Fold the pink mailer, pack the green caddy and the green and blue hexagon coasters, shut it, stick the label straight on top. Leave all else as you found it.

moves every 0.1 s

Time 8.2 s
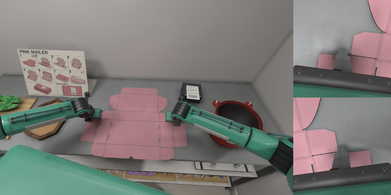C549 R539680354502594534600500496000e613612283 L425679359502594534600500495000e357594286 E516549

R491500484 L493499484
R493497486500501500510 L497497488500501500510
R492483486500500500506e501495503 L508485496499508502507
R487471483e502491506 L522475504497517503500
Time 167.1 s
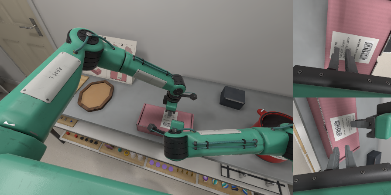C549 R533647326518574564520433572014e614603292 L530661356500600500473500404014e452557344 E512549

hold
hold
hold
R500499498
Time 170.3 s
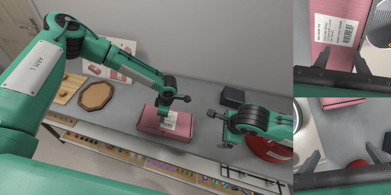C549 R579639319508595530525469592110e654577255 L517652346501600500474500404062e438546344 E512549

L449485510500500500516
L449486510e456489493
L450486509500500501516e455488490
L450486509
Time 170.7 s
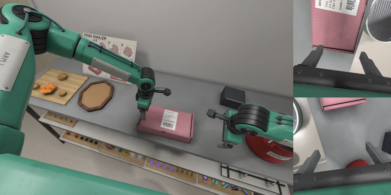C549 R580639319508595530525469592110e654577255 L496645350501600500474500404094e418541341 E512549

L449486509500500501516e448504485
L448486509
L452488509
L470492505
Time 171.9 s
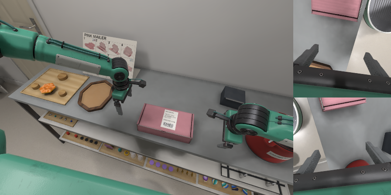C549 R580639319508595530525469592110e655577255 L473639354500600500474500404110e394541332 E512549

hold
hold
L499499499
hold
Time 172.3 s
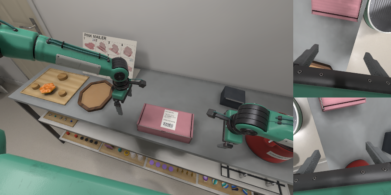C549 R580639319508595530525469592110e655577255 L473639354500600500474500404110e394541332 E512549

hold
hold
hold
hold
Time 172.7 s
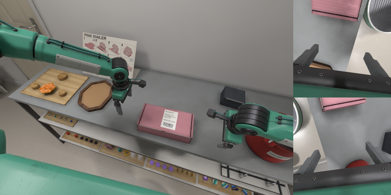C549 R580639319508595530525469592110e655577255 L473639354500600500474500404110e394541332 E512549

done
